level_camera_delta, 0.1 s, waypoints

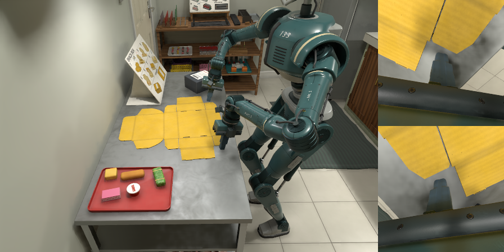R 84 719 1251, -20 98 3, -98 -20 9, 0. L 116 719 846, -20 98 -5, 95 21 25, 0. Base. Camera 1533, -2 58 81, 100 4 0

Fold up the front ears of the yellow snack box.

R501502490499499499500 L499503510501500500500 B499500500
